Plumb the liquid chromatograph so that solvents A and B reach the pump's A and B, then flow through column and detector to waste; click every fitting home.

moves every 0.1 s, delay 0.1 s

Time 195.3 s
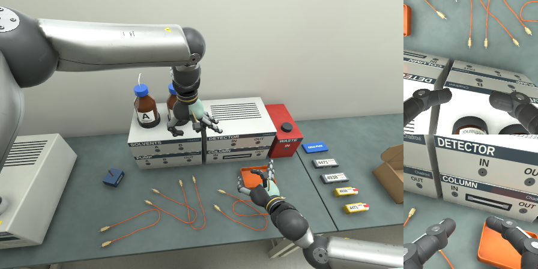C549 R543660336470542586591485538036t500472645i523601631m500526646r477601631e630600253 L489622357500600500403500475040t500529629i523399630m500472631r477399630e436530309

L499514499
L499526498
L499536498
L499542499
L499543499
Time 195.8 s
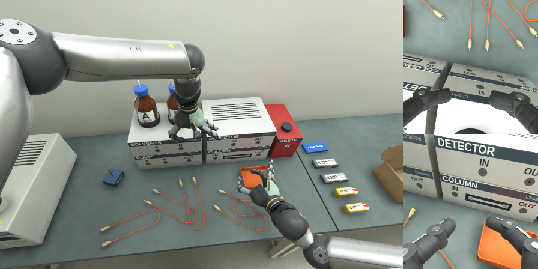C549 R543660336470542586591485538036t500472645i523601631m500526646r477601631e630600253 L489633357500600500403500475040t500529629i523399630m500472631r477399630e437535311

L499544498
L499544499e509527503
L500544499e511527503
L500543498e511530502
L499544498e511531499
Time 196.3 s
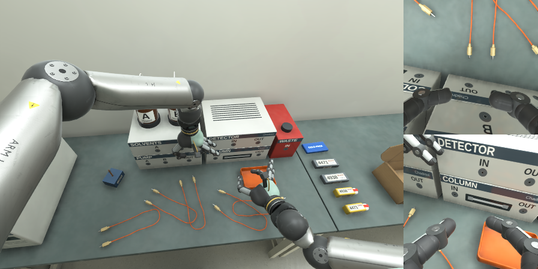C549 R543660336470542586591485538036t500472645i523601631m500526646r477601631e630600253 L489661357500600499403500475040t500529629i523399630m500472631r477399630e442554313

L499543499
L499541499
L499538499
L499529499
L500519498e507521495
